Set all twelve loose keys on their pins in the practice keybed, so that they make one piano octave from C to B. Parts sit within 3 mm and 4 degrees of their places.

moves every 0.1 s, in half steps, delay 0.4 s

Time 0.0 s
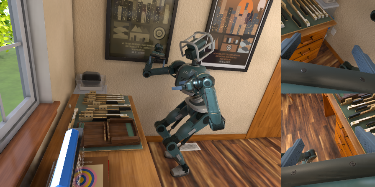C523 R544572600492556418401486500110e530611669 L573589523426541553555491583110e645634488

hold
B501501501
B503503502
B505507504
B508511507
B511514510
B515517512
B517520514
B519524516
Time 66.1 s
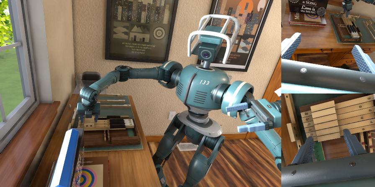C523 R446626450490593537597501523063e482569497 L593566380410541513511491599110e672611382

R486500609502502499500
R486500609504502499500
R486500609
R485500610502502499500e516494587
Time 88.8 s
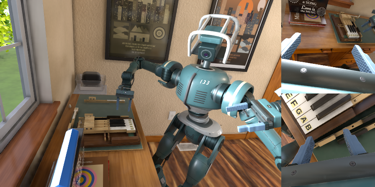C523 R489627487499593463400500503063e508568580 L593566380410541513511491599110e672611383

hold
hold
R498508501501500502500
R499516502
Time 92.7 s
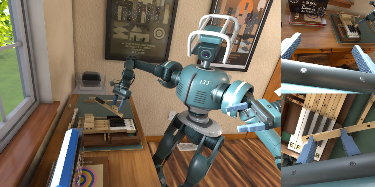C523 R478618473475594475430500572051e493566564 L593566380410541513511491599110e672611382

R469500461501566502500
R469500461501566502500e479490417
R468500459500566500500e484490419
R468498459499566502500e489492416
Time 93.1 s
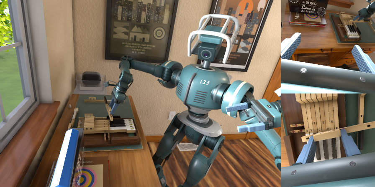C523 R471618465467594490471500596051e485563548 L593566380410541513511491599110e672611382

R468498459499566502500
R469498461501566502500
R469500461500564500500
R470500460500564500500
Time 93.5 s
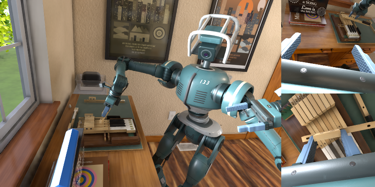C523 R465618457466594506518500598051e480562531 L593566380410541513511491599110e672611382

R469500461501566502500
R468500459501566502500
R469502461499562502500
R472506466499554502500
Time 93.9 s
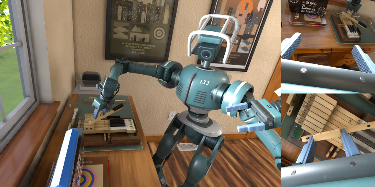C523 R458618449472594521561500579051e479562514 L593566380410541513511491599110e672611382

R476510473501546502500
R484512479501532502500
R489512489501520502500
R495506495500510500500
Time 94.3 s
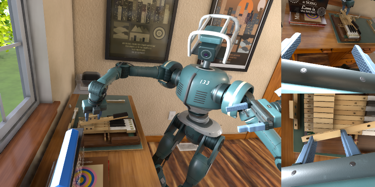C523 R452618440484594531590501543051e482564497 L593566380410541513511491599110e672611382

hold
hold
hold
R498506501
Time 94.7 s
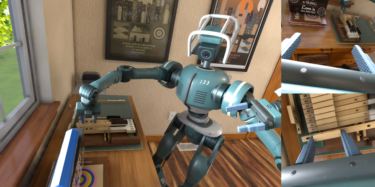C523 R449621437491593534597501523051e486566486 L593566380410541513511491599110e672611382

R499512502
R499520502
R499522502
R500522500
R500520500
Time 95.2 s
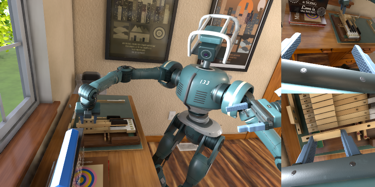C523 R449621437491594534597501523051e486567485 L593566380410541513511491599110e672611382

R500518500
R500518500
R500522500
R500532500
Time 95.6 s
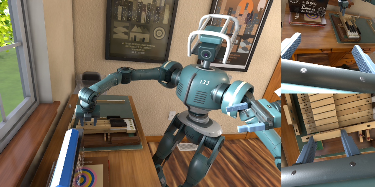C523 R449626437491593534597501523051e486569486 L593566380410541513511491599110e672611382

R500542500
R499548502
R499552502
R497554505
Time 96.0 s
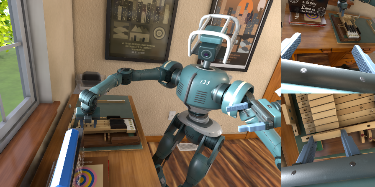C523 R449628437490593535597503522051e487570485 L593566381410541513511491599110e672611382

hold
hold
hold
hold
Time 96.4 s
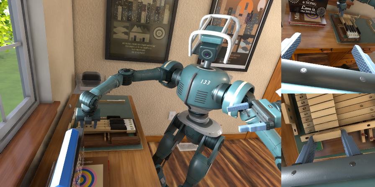C523 R449629436489593535597503522052e487571484 L594566381410541513511491599110e672611383

R496508507
R496498507
R495480505
R495462505
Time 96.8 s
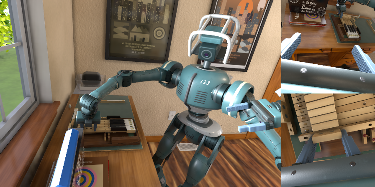C523 R449633436490594534597502523051e487573485 L593566380410541513511491599110e672611382

R498452507
R501458504
R500472500
R499482498
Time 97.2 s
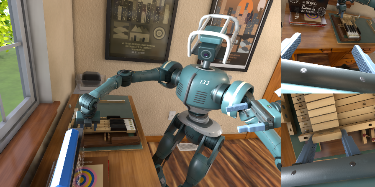C523 R449632436491594533597501523051e487572485 L592566380410541513511491599110e672611382

hold
hold
R500500500
hold
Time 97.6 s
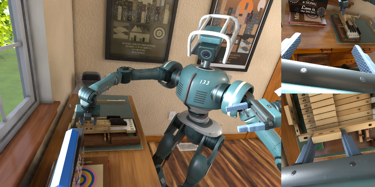C523 R449624437491594534597501523051e486568486 L593566380410541513511491599110e672611382

R502500499498500499500
R501502498486498494500
R503506497476498490500
R501508498476500490500
R501510498481500493500
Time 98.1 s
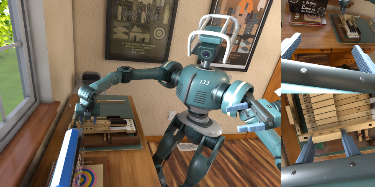C523 R449623437491594534597501523051e486567486 L593566380410541513511491599110e672611382

R501514498490500494500
R501516502
R499516502
R499514502
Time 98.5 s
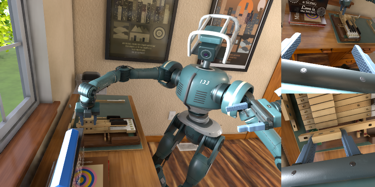C523 R449624436496598521597499523051e484568492 L593566380410541513511491599110e672611382

R501510502
R501506502
hold
hold
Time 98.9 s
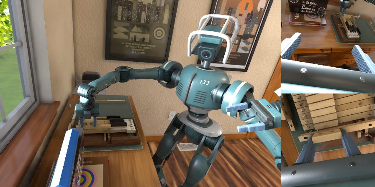C523 R449627436498598518597497524051e483570494 L593566380410541513511491599110e672611382

hold
R499502498
R499506498498498501500
R500510500
R501514502
R500520500
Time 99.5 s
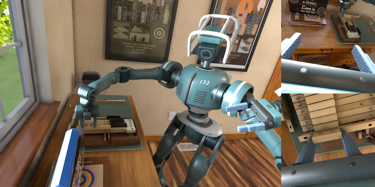C523 R449628437498598518597498524051e483571495 L593566380410541513511491599110e672611382

R500526500
R501528498
R502524499
R502518499
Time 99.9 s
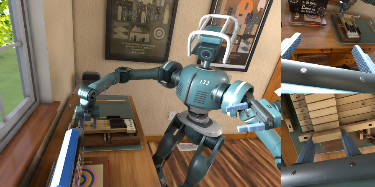C523 R449630437498599517597498524051e483571495 L593566380410541513511491599110e672611382

R499512498
R499506498
hold
hold
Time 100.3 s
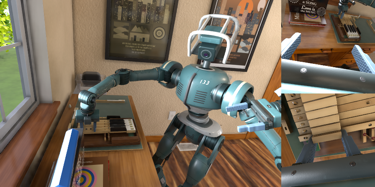C523 R449635437498598517597498524051e483574494 L593566380410541513511491599110e672611382

R500502500500500500512
hold
R500502500
hold
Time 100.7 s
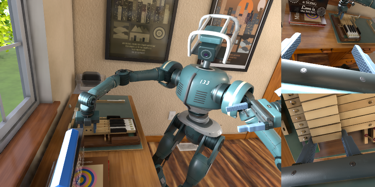C523 R449637437498598518597498524051e483575494 L593566380410541513511491599110e672611382

hold
hold
hold
hold
hold
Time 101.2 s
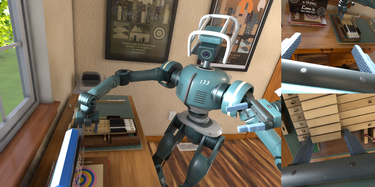C523 R449637437497598518597498524063e483575494 L593566380410541513511491599110e672611382

R499502502
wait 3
R500488500
R498472501
R496452501500496500500
R494442502500488500500
R483452507500474500500
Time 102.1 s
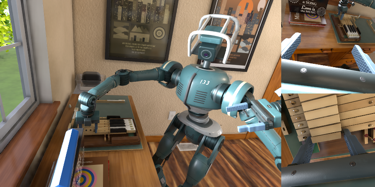C523 R449637437497598517597498524063e483575494 L593566380410541513511491599110e672611382

R472474512502458501500
R459492517505440503500
R452498521505426503500
R447500525504420505500
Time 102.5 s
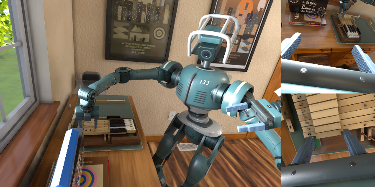C523 R448629437497598517596498528063e483571495 L593566380410541513511491599110e672611382

R444500524504416505500
R444500524504416505500
R446502523502416506500
R447508525500418506500
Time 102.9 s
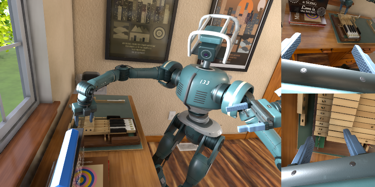C523 R441625440488598517578498563063e482568498 L593566380410541513511491599110e672611382

R451516524500424506500
R461528517499440504500
R472536512499456504500
R483534507499472502500
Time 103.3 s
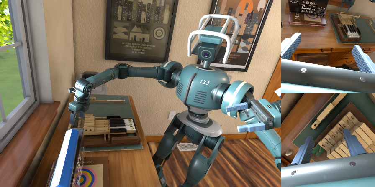C523 R429625445476597508529499596063e480568506 L593566380410541513511491599110e672611382

R491522505
R498510501500496500500
hold
hold
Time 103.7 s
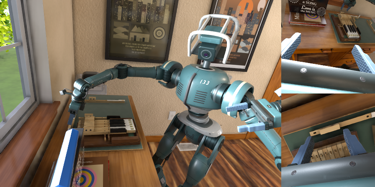C523 R421630449472596496485500599063e479571513 L593566380410541513511491599110e672611382

hold
hold
hold
hold
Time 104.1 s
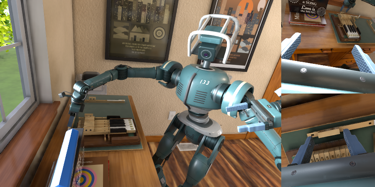C523 R420633450472596494479500598063e479572513 L593566380410541513511491599110e672611382

hold
R502506499e500496500
R502516499498500501500e498498499
R500526500e499508498
R501532502
R500534500
R500532500
R500520500
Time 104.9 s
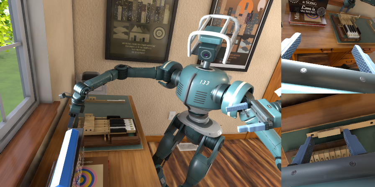C523 R420635450471596493479501598063e479572513 L593566380410541513511491599110e672611382

R500510500
R500504500
hold
R500500500500500500477
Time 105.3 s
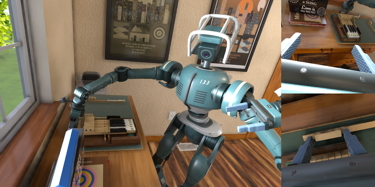C523 R420642450471596493479501598063e480575513 L593566380410541513511491599110e672611383

hold
hold
hold
hold
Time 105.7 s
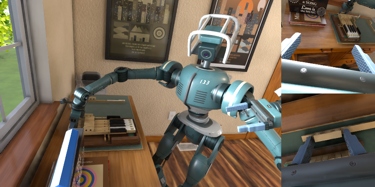C523 R420643450471596493479501598063e480576512 L593566380410541513511491599110e672611382

hold
R500488500
R500474500
R500448500
R502430499500502500500
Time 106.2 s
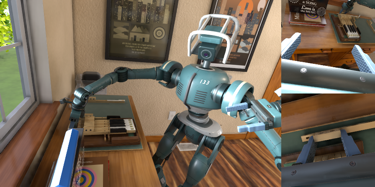C523 R420643450471596493479501598051e480576513 L593566380410541513511491599110e672611382

R505416496500510500500
R512416492500518500500
R520430488502528499500
R527452484502540499500
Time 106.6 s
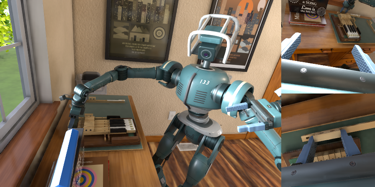C523 R420635450471596493479501598051e479573514 L593566380410541513511491599110e672611382

R534476480502550499500
R540492479500558500500
R544500478500562500500
R544500478500562500500
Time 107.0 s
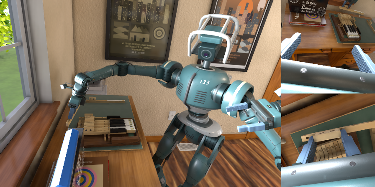C523 R423620448471596498495501600051e479566514 L593566380410541513511491599110e672611382

R541498476502562499500
R541500476500562500500
R543500476500562500500
R544500478500562500500
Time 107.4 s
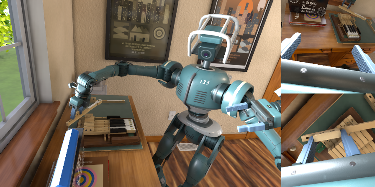C523 R431618444473596510536501593051e480564507 L593566380410541513511491599110e672611382

R542500478502562499500
R540502479500558500500
R536508480500550500500
R529512486500542500500
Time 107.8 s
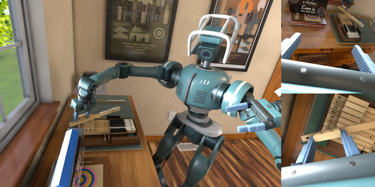C523 R440618439480596520573501568051e482565497 L593566380410541513511491599110e672611382

R520514490500530500500
R512510492500518500500
R505506496500508500500
hold
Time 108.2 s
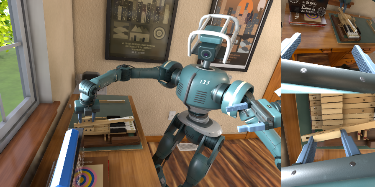C523 R448619434489596526594501535051e485566489 L593566380410541513511491599110e672611382

hold
hold
R501504502
R499510504
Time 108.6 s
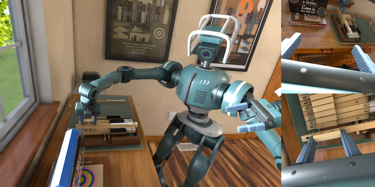C523 R450621433492596527597501524051e486567486 L593566380410541513511491599110e672611382

R499518504499502498500
R499522502
R501520502
R501514502
hold
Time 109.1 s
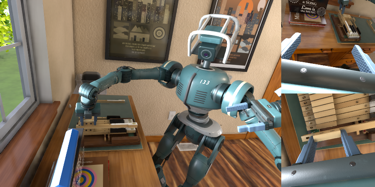C523 R450622433492596527597501524051e486568487 L593566380410541513511491599110e672611382

R498502501
hold
hold
R502502499
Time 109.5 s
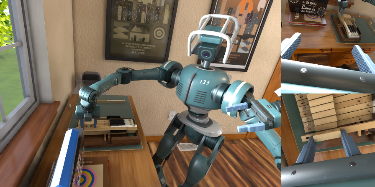C523 R450626434493596527597500523051e486570487 L593566380410541513511491599110e672611382

R502506499
R502510499
R500514500
R500520500
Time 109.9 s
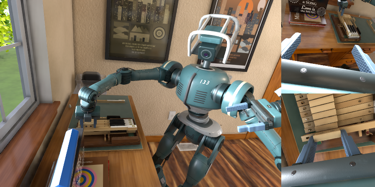C523 R450626434493596527597500523051e486570487 L593566380410541513511491599110e672611382

R500526500
R500528500
R500526500
R499518498
